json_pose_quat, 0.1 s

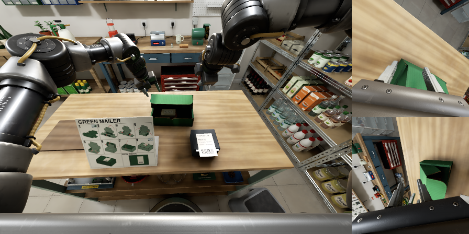R 599 -107 1143, 63 9 -77, -76 -10 -64, 34. L 708 137 991, 26 -23 -94, 26 -92 29, 66. Base. Head 0 49. Camera 129 -1 1420, 66 0 -75, 0 -100 0
{"right": {"position": [0.599, -0.107, 1.143], "rotation": [0.258, -0.708, 0.620, -0.219], "gripper": 0.034}, "left": {"position": [0.708, 0.137, 0.991], "rotation": [0.132, 0.974, 0.146, 0.111], "gripper": 0.066}, "base": [0.000, 0.000, 0.000], "head": [0.000, 0.848]}

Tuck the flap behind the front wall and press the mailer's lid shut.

{"right": {"position": [0.599, -0.046, 1.137], "rotation": [0.248, -0.673, 0.653, -0.241]}, "left": {"position": [0.737, 0.099, 0.963], "rotation": [0.093, 0.986, 0.056, 0.129]}, "head": [-0.001, 0.847]}
